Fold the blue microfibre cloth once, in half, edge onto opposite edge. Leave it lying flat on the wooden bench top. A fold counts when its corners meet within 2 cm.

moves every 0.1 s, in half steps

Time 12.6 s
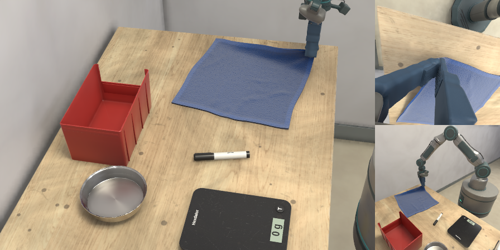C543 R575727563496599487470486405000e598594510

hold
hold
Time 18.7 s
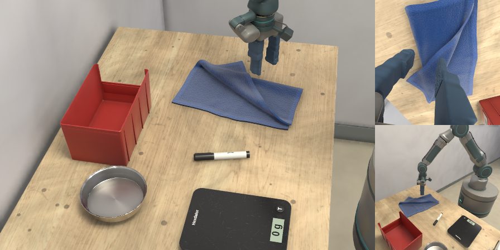C543 R534719538496600499422496438045e578586489

R469510601497538505500
R471514599497536505504
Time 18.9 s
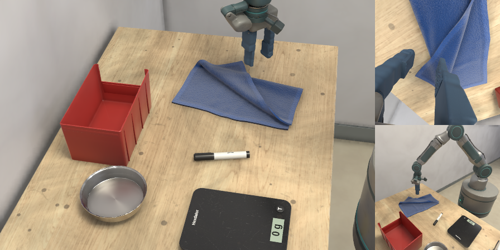C543 R530720548494600498414494449045e577591495

R472518595499534506500
R475520584499532506500
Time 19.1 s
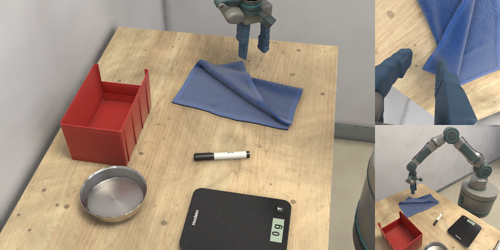C543 R528722556493600497410492458049e575598501

R481520565499526504500
R484518549501518504500
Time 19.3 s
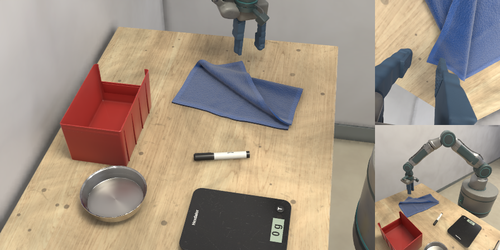C543 R525725566490599496405490470049e574604505

R491510525501510504500
hold
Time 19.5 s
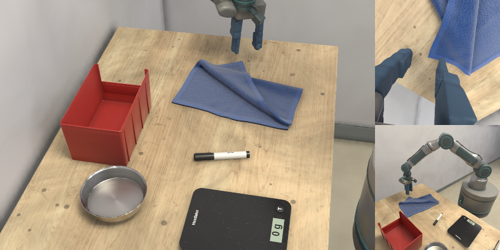C543 R524726569489599497404489473049e574607507

hold
R502496498502500500500
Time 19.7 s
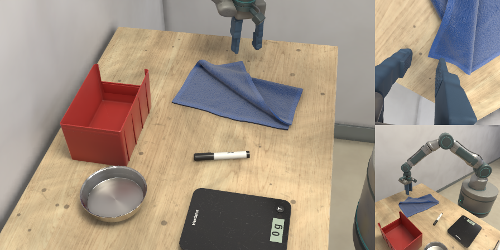C543 R524726570489599497404488474049e574606508

R502498498
hold
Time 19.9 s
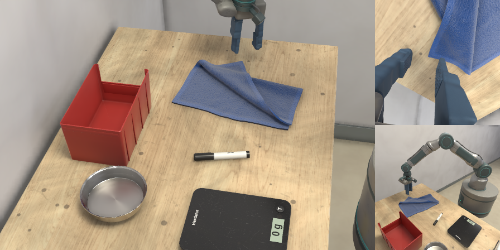C543 R524726570489599497404489474049e574606507

R499500496
R491514493500502500500
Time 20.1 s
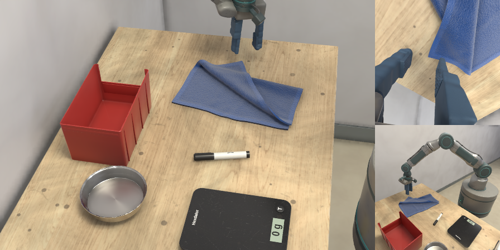C543 R524726569489599497404489474049e574606507

R483532490500504500500
R483548490500506500500
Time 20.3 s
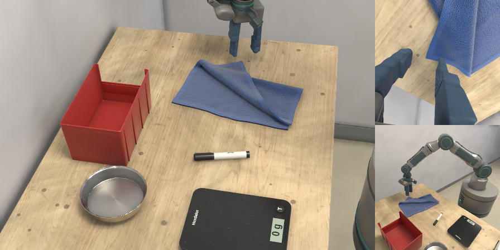C543 R522730569489599497404489475049e572609508

R487552492
R493544493
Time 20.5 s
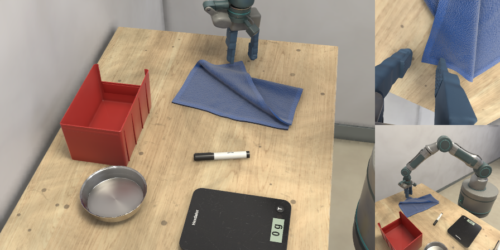C543 R520735568489599497403489477049e571612509

R497530496500502502489
R500514498
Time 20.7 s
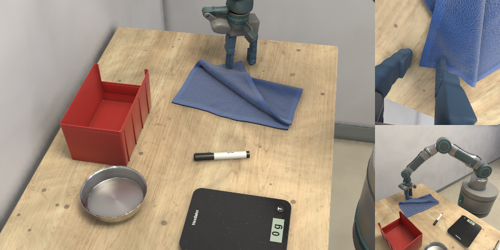C543 R520738568489599497403488478049e570614510

R502512498500500502480
R502512498499500504500
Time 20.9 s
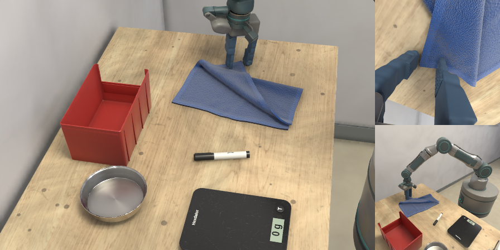C543 R520738568488599497403488478029e570614510

R502512498499500506492
R502512498497500510500
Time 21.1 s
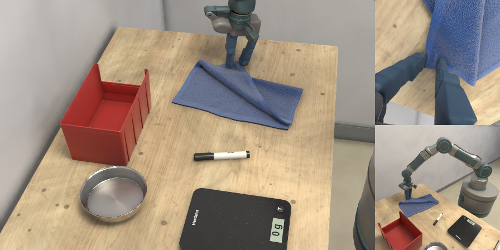C543 R520738568486599497404485478021e571614510

R501512496498500512493
R501512496496500513500
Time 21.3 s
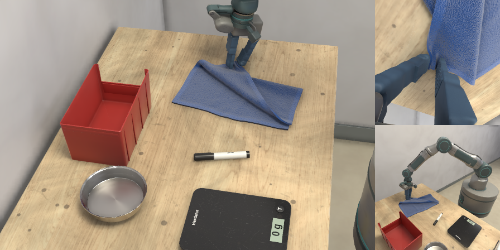C543 R520738568482598496404482478017e572613511

R501512496496500513486
hold
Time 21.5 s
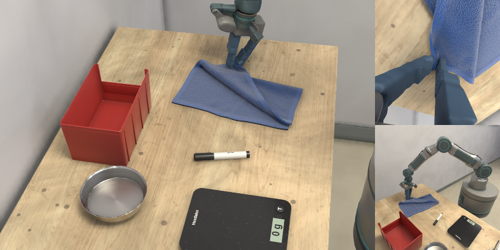C543 R520738568478597495405478478010e573613512

R501512496501500504500
hold
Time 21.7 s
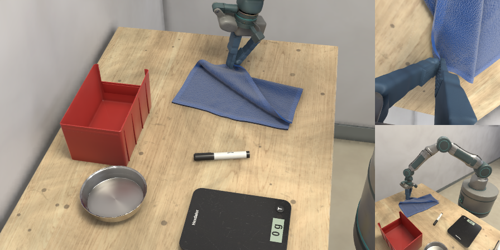C543 R520738568475597495406475478000e574613512

R501510496
R501500496499500496500
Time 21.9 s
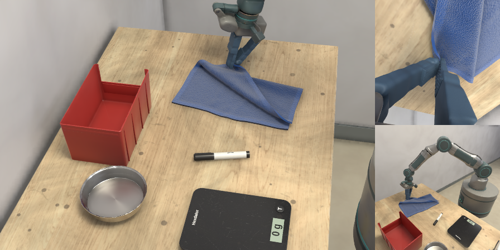C543 R520738568475597495406474478000e574613512

R499486496501500492500
R495466493503500490500
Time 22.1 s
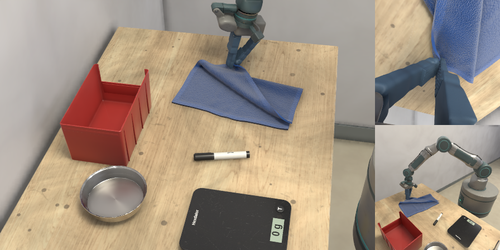C543 R520738568477597494405476478000e573612511

R492448489505500489500
R490446485504500487500
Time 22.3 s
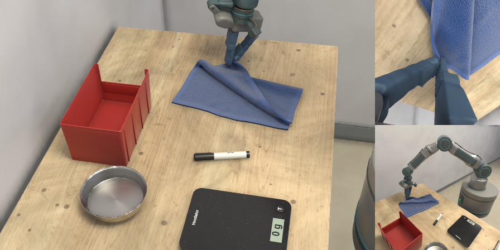C543 R519734567480598495405480478000e573609508

R488458484503500490500
R491476491501500494500
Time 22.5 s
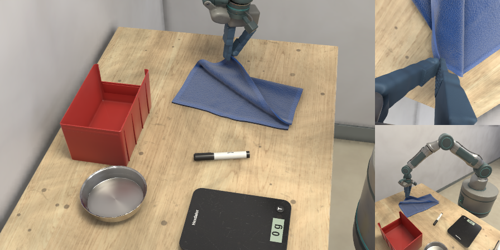C543 R517728565485599497404485478000e571607506

R497490496
hold
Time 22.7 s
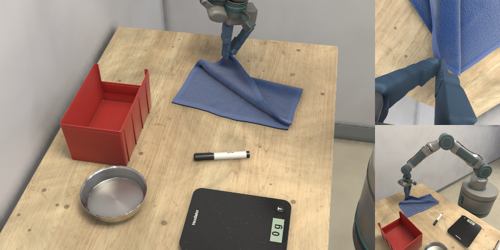C543 R517727565486599497404486478000e571607505

hold
hold
hold
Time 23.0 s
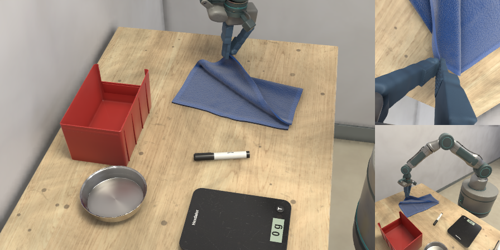C543 R517727565486599497404486478000e571607505

R502498498
R501498496
hold
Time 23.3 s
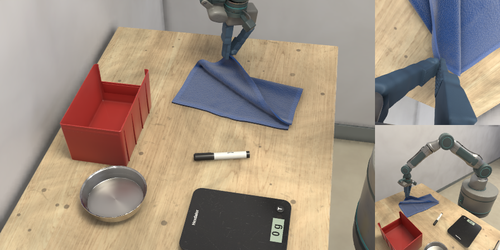C543 R517727565486599497404486478000e571607505

hold
hold
R493484491504492499500
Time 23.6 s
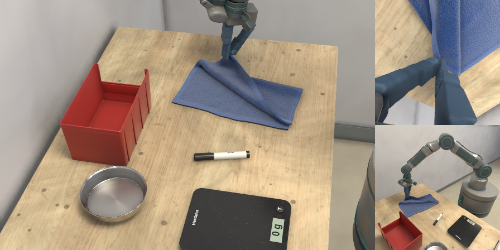C543 R517727565486599497404486478000e571607505

R481472482508482499500
R470462472510472499500
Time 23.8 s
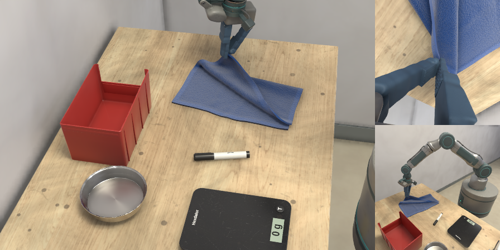C543 R515725563486599499405487472000e570605503

R465462464510468497500
R463464463512466496500
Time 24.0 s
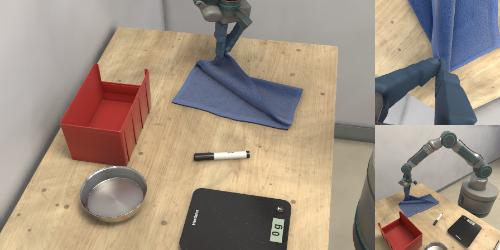C543 R511721560487599501409489461000e569602500

R460468461512466498500
R460474459512466498500
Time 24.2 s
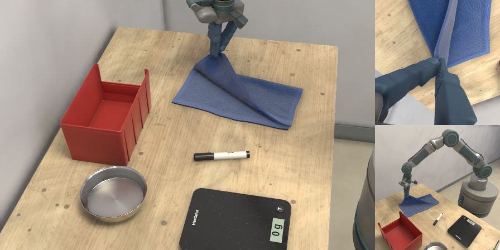C543 R507718556488599504414492449000e567599496

R460478459512466498500
R458484457512466498500
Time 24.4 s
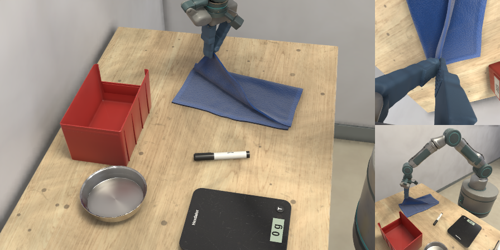C543 R503716552488599507421495439000e566598492

R458488455512466498500
R456496456512466498500
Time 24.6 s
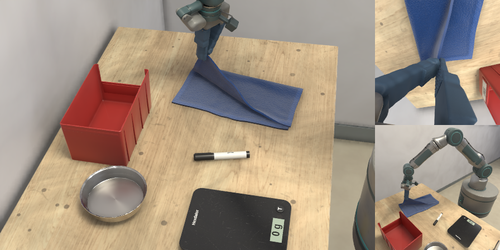C543 R498715547488599510429498430000e564596489

R456504458512466496500
R458514459512466496500
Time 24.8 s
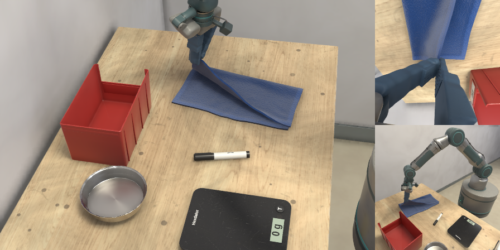C543 R493716543488598513438502422000e561597486

R461522463512466498500
R466534470510466499500
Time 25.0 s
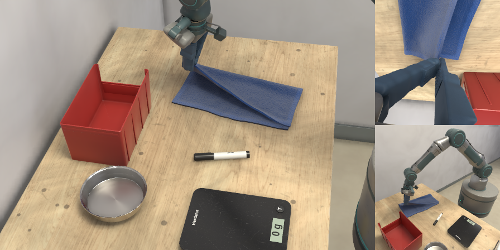C543 R489718539487598515448507415000e558598484

R473544477510468499500
R480558485506478499500
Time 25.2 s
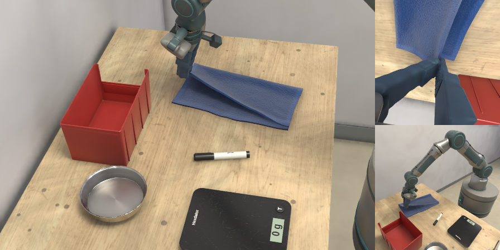C543 R486723537486598517458510410000e555600483

R486564484
R487550478
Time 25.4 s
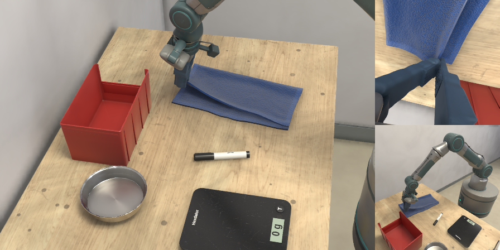C543 R484730535486597518462511408000e552604484

R488526471
R495506478502500502500
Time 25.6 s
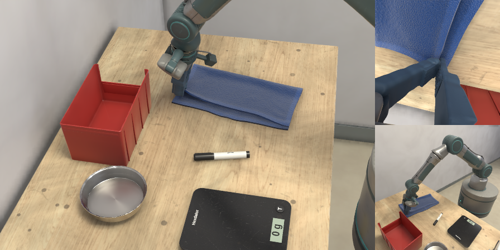C543 R482733533486597518462511408000e550606483

hold
hold
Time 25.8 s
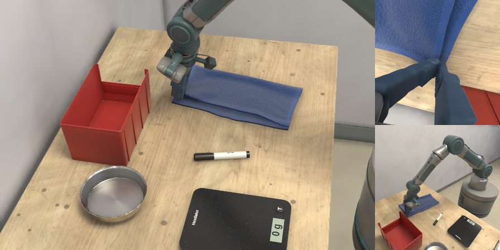C543 R482734531485597518462512408000e550606482

hold
hold
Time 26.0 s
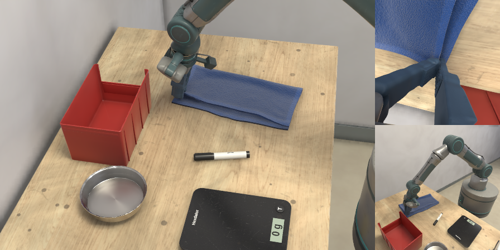C543 R482734532485597518462512408000e550606482

hold
R502496500
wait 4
R501498490
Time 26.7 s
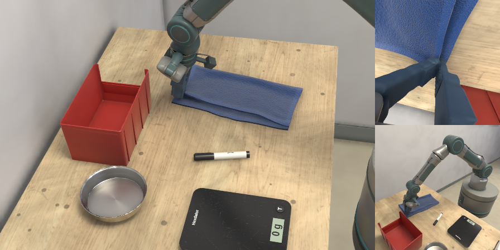C543 R482734532485597518462512408000e550606482

R495500480
R493502477
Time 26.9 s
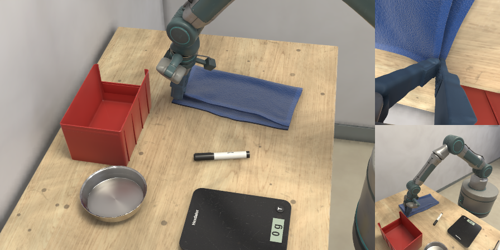C543 R481734530485597518462511408000e549606481

R495502478500500500532
R498500486
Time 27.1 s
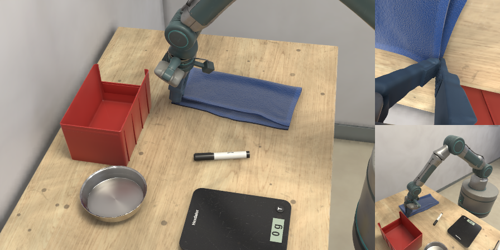C543 R480735528485597518461512408000e549606480

hold
hold
